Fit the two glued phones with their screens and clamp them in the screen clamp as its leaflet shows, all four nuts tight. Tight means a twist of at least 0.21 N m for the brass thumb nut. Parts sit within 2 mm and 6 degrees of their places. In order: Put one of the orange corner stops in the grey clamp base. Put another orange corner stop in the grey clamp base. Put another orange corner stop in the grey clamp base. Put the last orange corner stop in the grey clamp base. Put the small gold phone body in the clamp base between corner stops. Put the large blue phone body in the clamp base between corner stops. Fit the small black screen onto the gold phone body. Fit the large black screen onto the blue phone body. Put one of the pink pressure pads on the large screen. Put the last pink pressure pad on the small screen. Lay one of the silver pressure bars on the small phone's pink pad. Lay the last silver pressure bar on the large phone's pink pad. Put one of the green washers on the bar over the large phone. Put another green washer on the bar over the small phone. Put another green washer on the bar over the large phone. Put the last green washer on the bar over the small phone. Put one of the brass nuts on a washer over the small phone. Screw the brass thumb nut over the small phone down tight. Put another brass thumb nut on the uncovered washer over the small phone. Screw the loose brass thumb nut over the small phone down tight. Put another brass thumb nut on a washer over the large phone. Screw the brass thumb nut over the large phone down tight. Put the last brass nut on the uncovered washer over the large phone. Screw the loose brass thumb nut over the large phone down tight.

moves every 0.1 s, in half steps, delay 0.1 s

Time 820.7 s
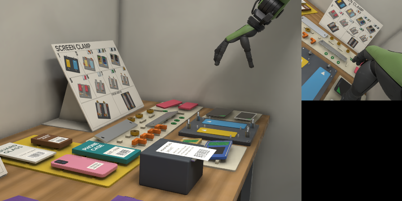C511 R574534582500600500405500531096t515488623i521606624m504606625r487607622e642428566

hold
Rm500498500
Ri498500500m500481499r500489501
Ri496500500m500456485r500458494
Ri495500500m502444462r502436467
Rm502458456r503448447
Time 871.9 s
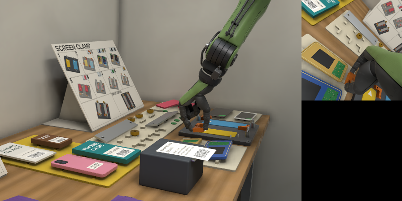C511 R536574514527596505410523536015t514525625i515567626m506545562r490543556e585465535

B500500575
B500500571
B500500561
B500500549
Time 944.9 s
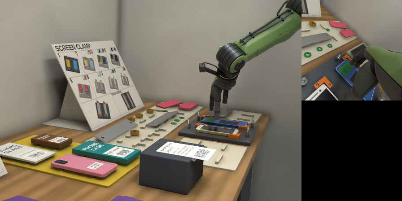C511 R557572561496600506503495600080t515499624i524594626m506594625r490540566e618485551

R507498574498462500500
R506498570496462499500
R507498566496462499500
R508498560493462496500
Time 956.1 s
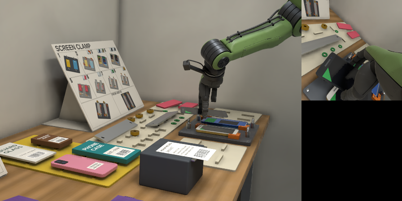C511 R547570550500600504508496600067t515506624i524589626m506589625r490542556e610494543

hold
B500500499
B500500489
B500500471
R502500501 B500500453
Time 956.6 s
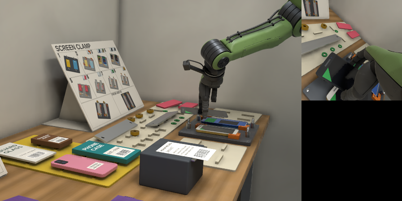C511 R547570550500600504509496600067t515506624i524589626m506589625r490542556e611494543

B500500443
B500500443
B500500453
B500500472
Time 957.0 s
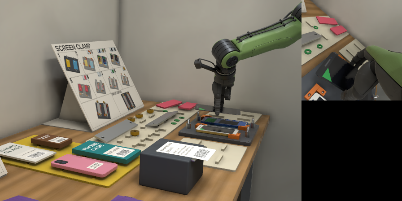C511 R562570563501600504523496597067t515506624i524589626m506589625r490542556e623494547

hold
R496498497
hold
hold
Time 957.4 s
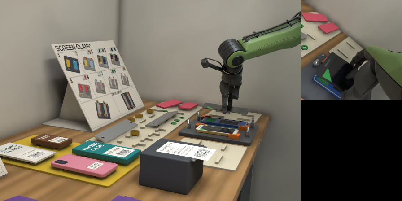C511 R567570567501600504528496596067t515506624i524589626m506589625r490542556e628494548

hold
R496506497499502498500
R490512493498504496500
R484518490496504495500
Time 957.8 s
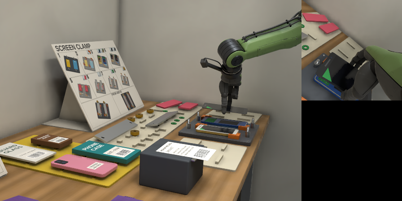C511 R567570567501600504528496596067t515506624i524589626m506589625r490542556e627495548

R485520487495504494500
R491512491
hold
R500500500
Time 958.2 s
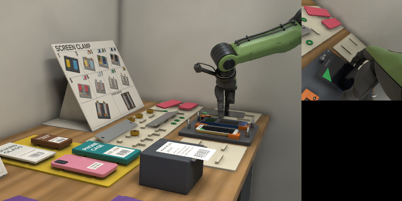C511 R564573564505600500531498595067t515506624i524589626m506589625r490542556e623498544

hold
R500500500
B500500499
B500500494
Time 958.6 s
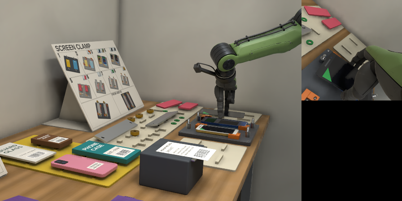C511 R564573565505600500531498595067t515506624i524589626m506589625r490542556e623498544

B500500487
B500500485
hold
hold
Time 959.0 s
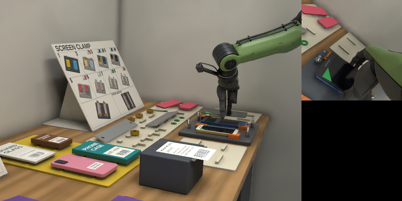C511 R567573567505600500533498594067t515506624i524589626m506589625r490542556e625498544

hold
R499510498500504500500 B500500500
R499520498498508501500
R499526498497508499500
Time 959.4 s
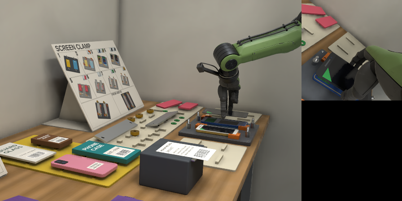C511 R567574567505600500535498594067t515506624i524589626m506589625r490542556e625498544

R497522499497506499500
R497518499
R497514499497500499500
R500512500
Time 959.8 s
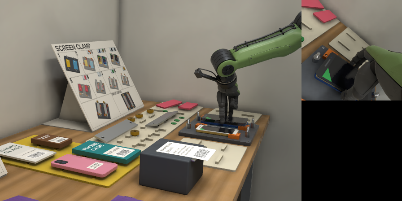C511 R567579567505600498539500592067t515506624i524589626m506589625r490542556e622500542

R500510500
hold
R500502500
hold
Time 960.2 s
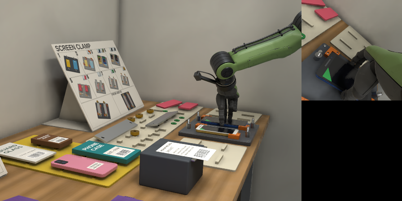C511 R567581567506600497538501592067t515507624i524589626m506590625r490542556e621500541

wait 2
Rt501508500i500496500m499496500r500501500
R501500502t500503500i500499500m500499500
Rt500499500i500501500m500501500r500499500
Rt500498500i500502500m500502500r500499500
Rt500497500i500504500m500504500
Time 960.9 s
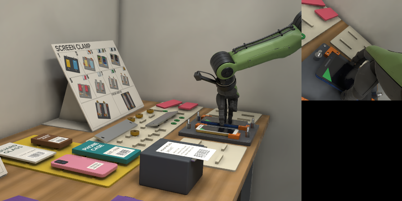C511 R567581567506600497538501592069t515505624i524590625m506590625r490543556e621500541

Rt500497500
Ri500501500m500502500
Rt500497500r500499503
Rr500499505
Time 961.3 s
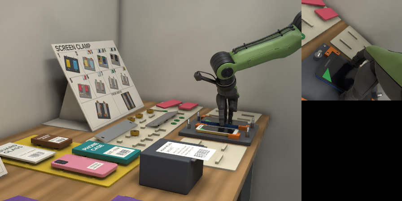C511 R567581567506600497538500592076t515502624i524593625m506594625r490542556e621500541

Ri500501500r500499507
Ri500501500r500499506
Rr500500505
hold
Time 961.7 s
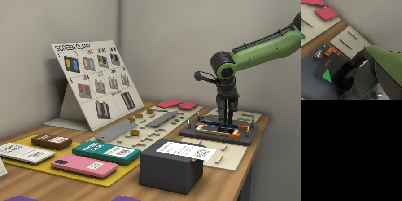C511 R567581567506600497538500592078t515500624i524593625m506594625r490540563e621500541

R499496498
R489478496500494500500
R477458494500486500500
R461450489499474503500
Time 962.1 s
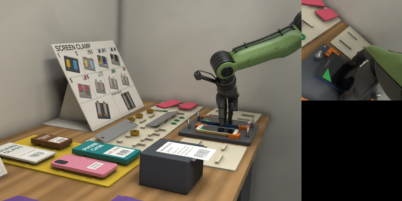C511 R566579567506600497537500593078t515500624i524593625m506594625r490541566e622500541

R446454482496466505500
R435462479493462504500
R432468476493462504500t500504500i500496500m500496500
R430476473491462505500t500505500i500495500m500495500
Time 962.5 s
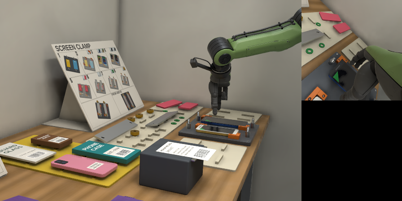C511 R556570564504600496516504599078t515500624i524593625m506594625r490541566e621498544

R433482469491462505500t500505500
R436488463491462505500t500502500i499500500m501500500
R441492458491462505500t500505500i500498500m500498500r500500499
R447498453491462505500t500502500i500497500m500497500r500499500
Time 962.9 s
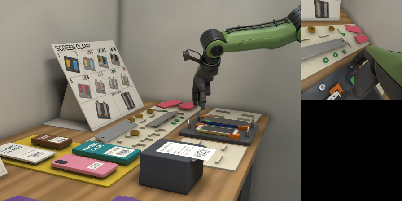C511 R543566558504600491489509599069t515505624i524589625m506589625r490541566e617499543

R458500448493462504500t500503500i500498500m500498500
R473504438492462502500t501500500i500499500m500498500r500500501
R488506428490462503500t500499500
R509508417490464503500t500499500
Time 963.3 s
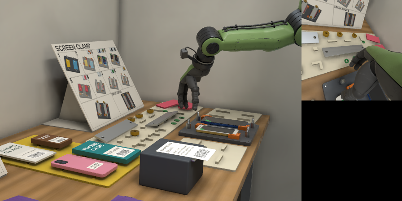C511 R534566547505599486463514592064t515508624i524587625m506587625r490540566e615501538

R532508412490464503500
R553508410490466503500
R568508409487468502500
R577504414487472502500
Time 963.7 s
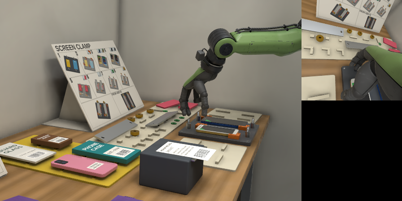C511 R539567530507598481440520578064t515507624i524587625m506586625r490540566e624504532

R582500418487474502500
R584498423487474502500
R586496427489476501500
R581496434489480501500
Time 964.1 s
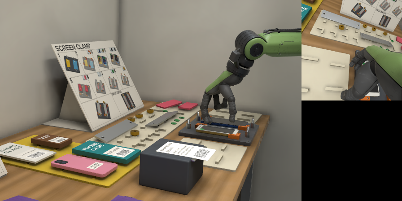C511 R555567514510596475426524563064t515507624i524587625m506586625r490540566e641503527

R569496442491484500500
R555496454491488500500
R543496465494490501500
R525498478
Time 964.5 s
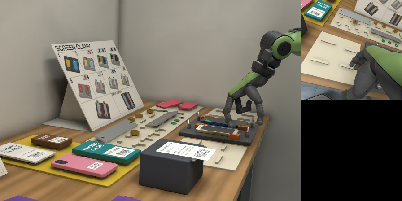C511 R570566502513595470419527552064t515507624i524587625m506586625r490540566e655500521

R511500490
hold
hold
R499500498
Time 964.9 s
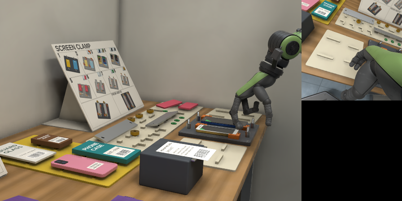C511 R573565500513594469418528549064t515507624i524587625m506586625r490540566e658499520

hold
R499500498
hold
R499500498
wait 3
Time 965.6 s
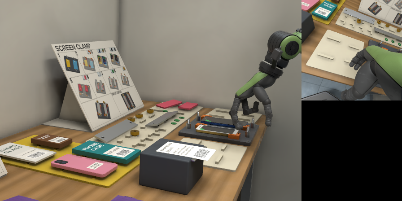C511 R573565499514594469418528549064t515507624i524587625m506586625r490540566e658499519

B500500498
B500500494
B500500486
B500500478
B500500469
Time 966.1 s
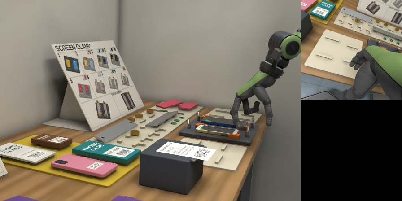C511 R574565501513594469419528551064t515507624i524587625m506586625r490540566e659499519

B500500463
B500500456
B500500449
R501500502 B500500443
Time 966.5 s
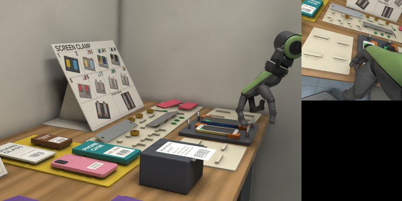C511 R579565508509594467425528560064t515507624i524587625m506586625r490540566e665499517

B500500437
B500500432
R502500499 B500500427
B500500423
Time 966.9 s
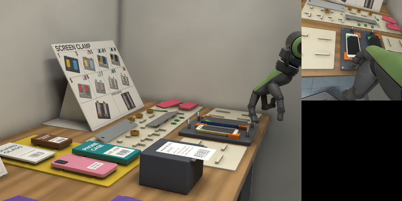C511 R589565519503594466437528573064t515507624i524587625m506586625r490540566e675499512

B500500419
R500500500 B500500416
B500500413
B500500411
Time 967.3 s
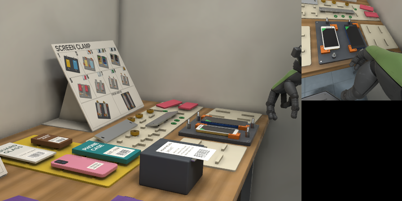C511 R605565529495594467456528585064t515507624i524587625m506586625r490540566e686499503

B500500411
B500500410
B500500410
B500500411
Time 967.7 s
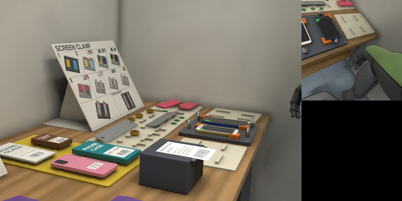C511 R624566537487594469478528594064t515507624i524587625m506586625r490540566e696499491

B500500413
B500500415
B500500418
B500500422
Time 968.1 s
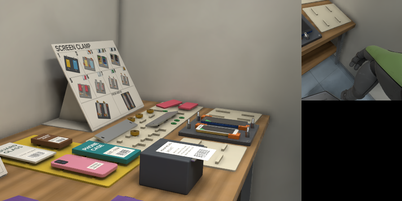C511 R643566539480594473502528596064t515507624i524587625m506586625r490540566e703499476

B500500426
B500500431
B500500436
B500500443
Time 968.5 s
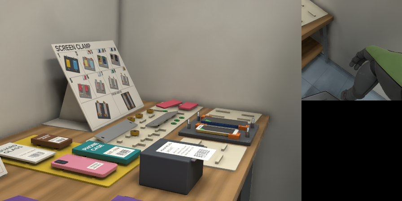C511 R660565537475594478522528593064t515507624i524587625m506586625r490540566e705499463

B500500449
B500500455
B500500462
R498500501 B500500469
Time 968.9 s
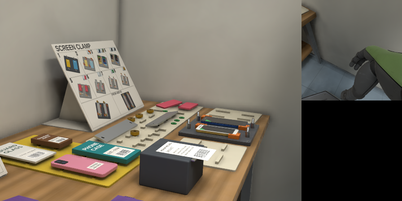C511 R671565533472594481535528589064t515507624i524587625m506586625r490540566e705499454

B500500477
B500500484
hold
B506500498
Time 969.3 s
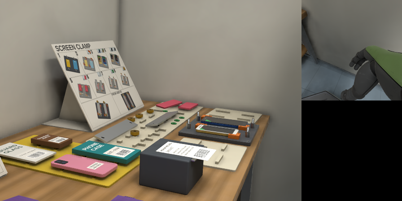C511 R675566532471594483540528587064t515507624i524587625m506586625r490540566e704499449

B519500501
B535500501
R497502510 B548500502
B555500502
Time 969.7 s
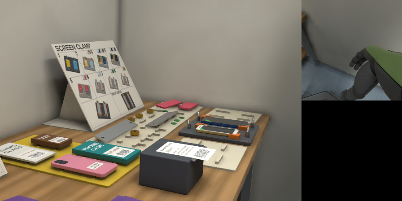C511 R673565540471594484540528587064t515507624i524587625m506586625r490540566e703499456

B557500502
B551500502
B539500501
B522500501
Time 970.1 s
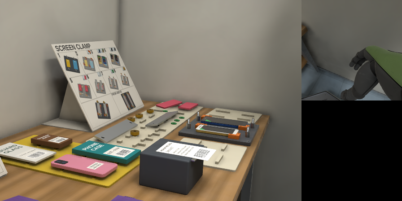C511 R667566563471594483540528587064t515507624i524587625m506586625r490540566e697499478

B507500502
B500500507
B499500514
R499500498500500500500 B500500523
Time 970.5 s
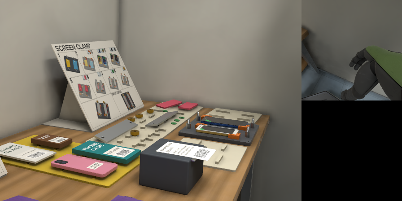C511 R666565566471594483539528588064t515507624i524587625m506586625r490540566e696499484

R498502505 B500500531
B500500538
B500500545
B500500552
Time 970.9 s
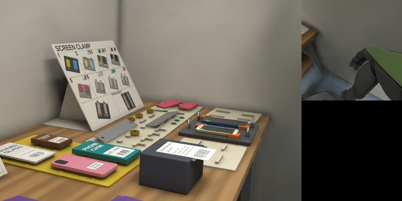C511 R658566569473594480530528591064t515507624i524587625m506586625r490540566e696499489

B500500559
R498500502 B500500565
R496500503500498500500 B500500570
B500500575
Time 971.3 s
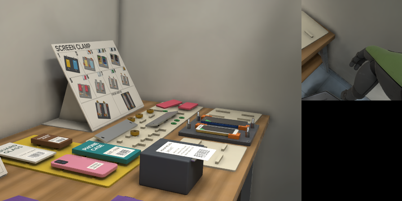C511 R645566572477594476514528595064t515507624i524587625m506586625r490540566e696499499

B500500579
B500500582
B500500585
B500500587
